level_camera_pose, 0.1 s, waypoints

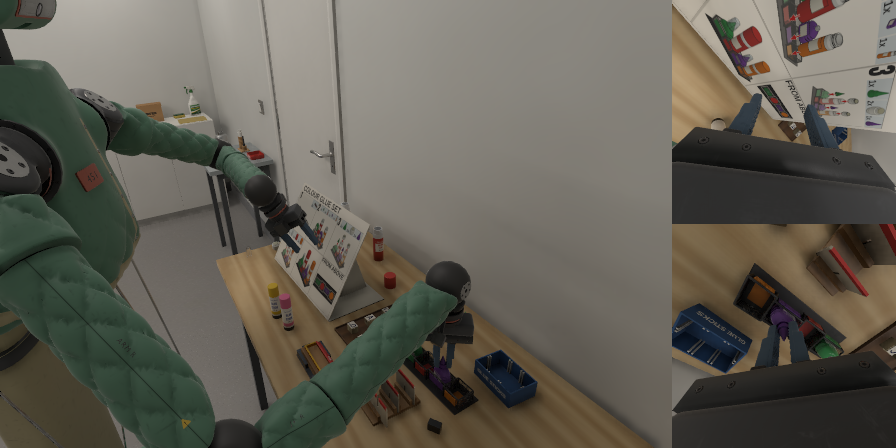R 193 687 684, 0 100 0, -98 0 18, 15. L -129 574 1056, 50 86 3, 84 -48 -25, 60. Base. Camera 756, -3 44 90, 100 7 0
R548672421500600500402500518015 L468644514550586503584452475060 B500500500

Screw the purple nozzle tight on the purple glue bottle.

R548672421500600500402500518028 L468644514551586502584452474060
